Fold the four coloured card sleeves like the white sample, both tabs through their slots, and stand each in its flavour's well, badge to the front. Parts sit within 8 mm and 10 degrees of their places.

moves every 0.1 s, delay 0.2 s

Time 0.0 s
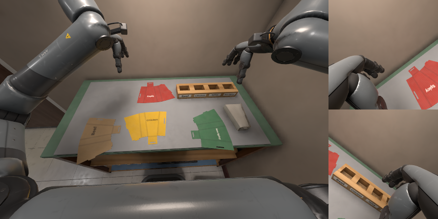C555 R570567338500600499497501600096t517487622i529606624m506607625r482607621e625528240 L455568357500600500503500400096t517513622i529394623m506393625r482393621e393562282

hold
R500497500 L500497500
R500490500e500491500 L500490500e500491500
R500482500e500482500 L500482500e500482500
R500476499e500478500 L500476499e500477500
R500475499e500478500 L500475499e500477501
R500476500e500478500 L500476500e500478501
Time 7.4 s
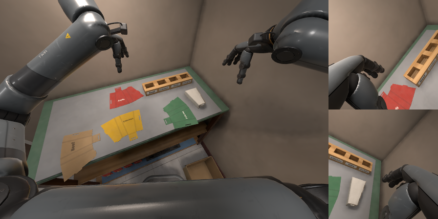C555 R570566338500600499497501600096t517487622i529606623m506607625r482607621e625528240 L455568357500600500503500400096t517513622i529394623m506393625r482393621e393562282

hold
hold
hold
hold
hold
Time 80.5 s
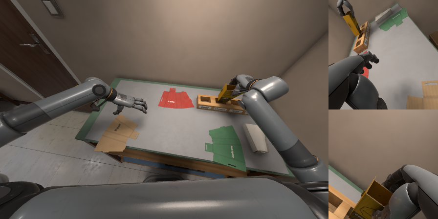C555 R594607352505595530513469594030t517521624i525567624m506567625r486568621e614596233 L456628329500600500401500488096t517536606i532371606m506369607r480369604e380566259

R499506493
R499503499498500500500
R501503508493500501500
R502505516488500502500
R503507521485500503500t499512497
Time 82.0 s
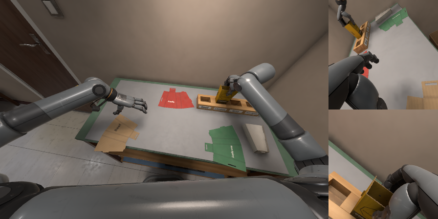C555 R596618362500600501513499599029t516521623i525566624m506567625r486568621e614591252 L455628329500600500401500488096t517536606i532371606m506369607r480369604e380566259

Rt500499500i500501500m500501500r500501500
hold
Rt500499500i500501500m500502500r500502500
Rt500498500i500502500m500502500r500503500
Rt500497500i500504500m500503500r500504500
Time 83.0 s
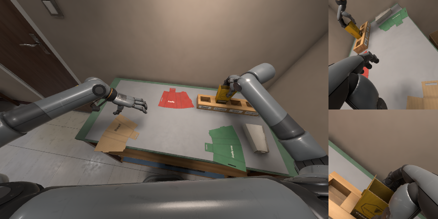C555 R596618362500600501513499599059t516508624i527583625m506583625r484584621e615591252 L456628329500600500401500488096t517536606i532371606m506369607r480369604e380566259

hold
hold
R500499500
R500494500
R500486499
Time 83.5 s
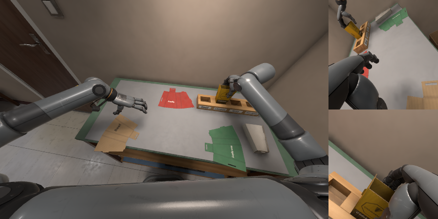C555 R596618362500600501513499599062t516507624i527586625m506586625r484586621e615591252 L456628329500600500401500488096t517536606i532371606m506369607r480369604e380566259

R499475500
R498465501
R483468506
R463478513
R449489519
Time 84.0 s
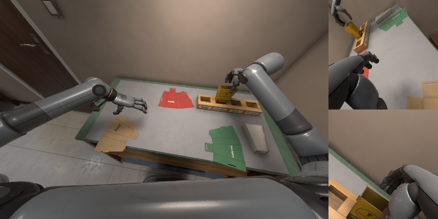C555 R595606362500600501513499599062t516507624i527586625m506586625r484586621e616588255 L455628329500600500401500488096t517536606i532371606m506369607r480369604e380566259

R442497522
R440502522
R439502522
R440502522
R441502521
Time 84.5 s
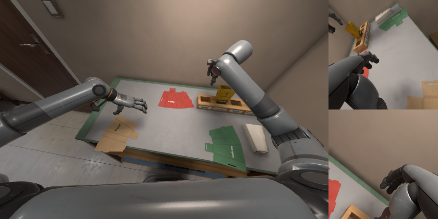C555 R566602373500600501513499599062t516507624i527586625m506586625r484586621e606588273 L456628329500600500401500488096t517536606i532371606m506369607r480369604e380566259

R446502519
R456501516
R467501512
R476501508
R486501505
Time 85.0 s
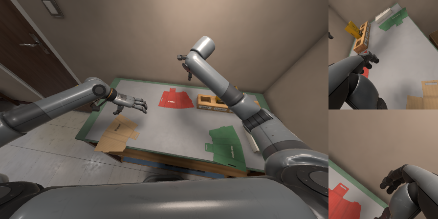C555 R538603384501600500513499599062t516507624i527586625m506586625r484586621e588587290 L456628329500600500401500488096t517536606i532371606m506369607r480369604e380566259

R495500502
hold
hold
hold
hold
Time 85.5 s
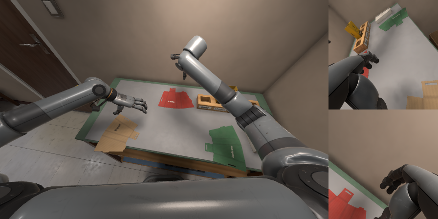C555 R533604386500600501513499599062t516507624i527586625m506586625r484586621e582586293 L456628329500600500401500488096t517536606i532371606m506369607r480369604e380566259

R500499500 L500499500
Re503500501 Le499501500
Re503503502 Le499504500
Re501508503 Le499507500
Re499510504 Le498508500
R500499500e499511504 Le498510500
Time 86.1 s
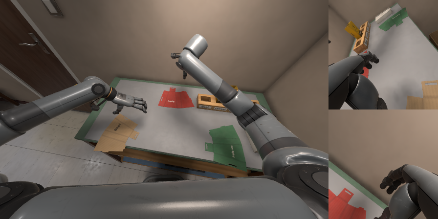C555 R533601386500600501513499599062t516507624i527586625m506586625r484586621e583585294 L455625329500600500401500488096t517536606i532371606m506369607r480369604e379565259

Re499511505 Le498511500
Re499511505 Le499511500
R500500499e499511504 Le499511500
Re499509503 Le499509500
Re499508503 L500500499e499508500
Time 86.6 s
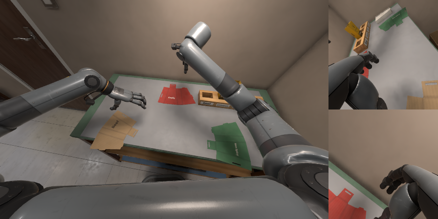C555 R533592386500600501513499599062t516507624i527586625m506586625r484586621e582581297 L456616329500600500401500488096t517536606i532371606m506369607r480369604e379561259

R501500500 Le499506499
hold
hold
hold
hold
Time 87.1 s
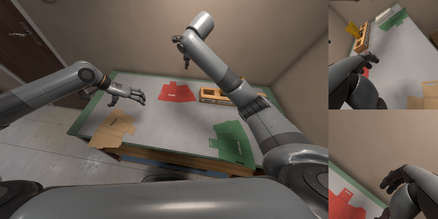C555 R533586386500600501513499599062t516507624i527586625m506586625r484586621e582578298 L456610329500600500401500488096t517536606i532371606m506369607r480369604e378558259

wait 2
L502502499
L506505496500501499500e501511499
L511508492500502498500e503522498
L514511488500502498500e504529495
L516512486500502497500e506535492
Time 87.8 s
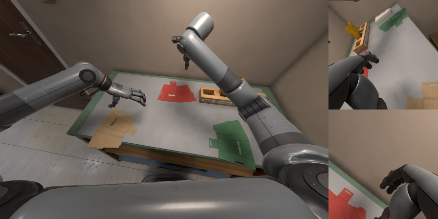C555 R533586386500600501513499599062t516507624i527586625m506586625r484586621e582578298 L457611329501600500401501489096t517536606i532371606m506369607r480369604e378560259

L515512485501500495500e508542485
L512511486502498494500e511546479
L506510487502495495500e513546473
L499509488501492495500e516543468
L492508490501489496500e517540464
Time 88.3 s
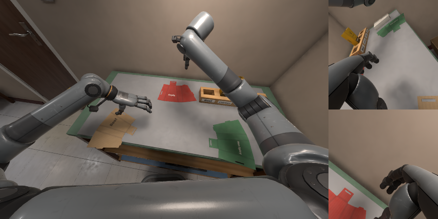C555 R533586386500600501513499599062t516507624i527586625m506586625r484586621e582578298 L464617322509600501401509490096t517536606i532371606m506369607r480369604e382580252

L487508491500488497500e518533464
L484508492500488498500e517526467
L484506493500490499500e514518472
L487505494499492500500e511512480
L492503497e506506489
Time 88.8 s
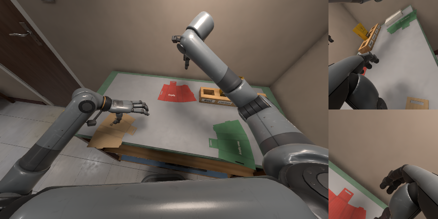C555 R533586386500600501513499599062t516507624i527586625m506586625r484586621e582578298 L460621317515599505406516470096t517536606i532371606m506369607r480369604e391600234

hold
L500500500500499500500
hold
hold
R497506503502493499500 L500500500
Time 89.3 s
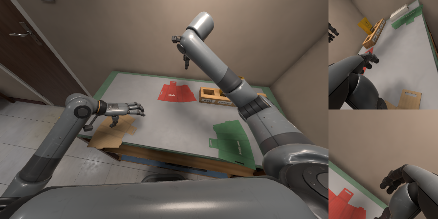C555 R533586386500600501513499599062t516507624i527586625m506586625r484586621e582578298 L456623315515599506408516463096t517536606i532371606m506369607r480369604e394603227

R495514506503486497500
R493521509504481495500
R491524510505477494500
R489528508506473493500
R488531506506471493500
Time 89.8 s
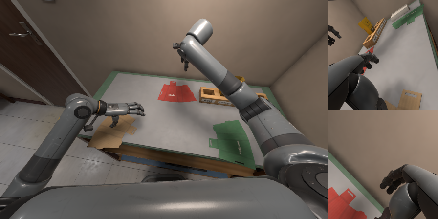C555 R531592388504600505495495600062t516507624i527586625m506586625r484586621e583580297 L456623315515599506409516463096t517536606i532371606m506369607r480369604e394603227

R489533506506470493500
R489532508507470493500
R489532511507469493500
R489532514506470493500
R490531517506471493500
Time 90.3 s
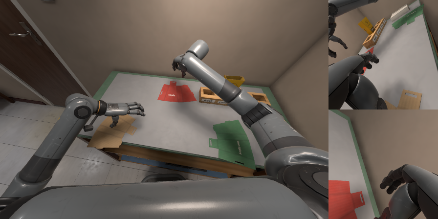C555 R526608393511597520444489582063t516507624i527586625m506586625r484586621e586583293 L456623315515599506409516463096t517536606i532371606m506369607r480369604e394603227

R491529517506472493500
R493525516506475494500
R494520513505480496500
R496515510503485497500
R497510507502489497500
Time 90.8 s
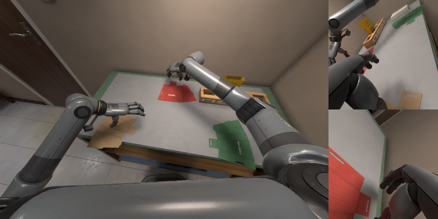C555 R521624402508593536409492541063t516507624i527586625m506586625r484586621e580580298 L456623315515599506409516463096t517536606i532371606m506369607r480369604e394603227

R498505504
hold
hold
hold
Ri500501500m500499499
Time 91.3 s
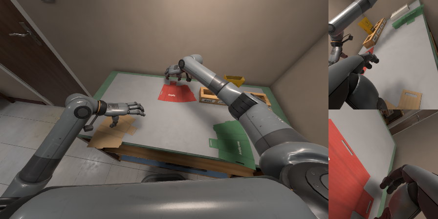C555 R519629405506591540404495526063t516507624i527586625m506586625r484586621e574578301 L456623315515599506409516463096t517536606i532371606m506369607r480369604e394603227

Rt500495500i500506501m500488496r501494499
Rt500488500i501510501m500470482r502473489
Rt500483499i501515500m500464465r503457466
Rt501486498i501513498m500474462r502465452
Rt501492498m500488474r501484460
hold
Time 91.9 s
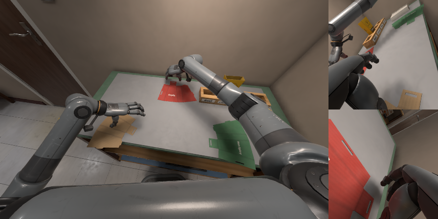C555 R519629405506591540404495526065t516495624i528598625m506555605r486556607e574578301 L456623315515599506409516463096t517536606i532371606m506369607r480369604e394603227

Rm500498493
Rm500500495
hold
R501501500t500512502i499490502
R501503500500499500500t500516500i499484501
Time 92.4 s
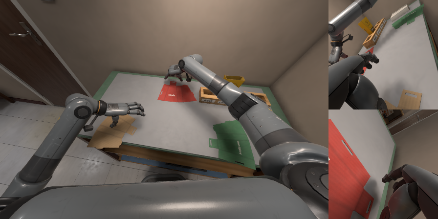C555 R519629405506591540404495526071t517487622i529605624m506544575r487540567e574578301 L456623315515599506409516463096t517536606i532371606m506369607r480369604e394603227

R501506500t500516497i499486499
R501506500t500512491i499490493
R501507500t500506493
R501507500t500503495i500496493
R501507499t500504500i500496500r500500499
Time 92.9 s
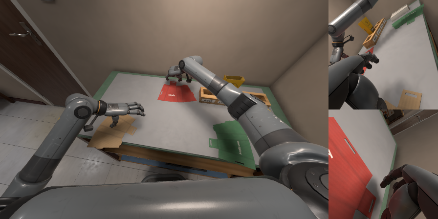C555 R520631405505591540403495525042t517507619i527587623m506544575r487540567e574579301 L456623315515599506409516463096t517536606i532371606m506369607r480369604e394603227

R501506499500499500500t500500499i500499498
R501506500
R501506501
R500505500r500500501
R499504500
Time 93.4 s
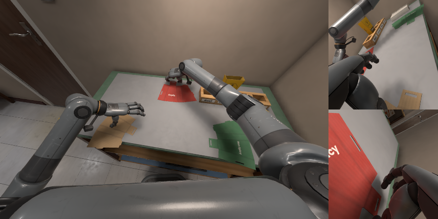C555 R520635405505591540403495524036t517510615i527582616m506544575r487540566e573580301 L456623315515599506409516463096t517536606i532371606m506369607r480369604e394603227

R500504500
R500503500
R500503500
R500503500
hold
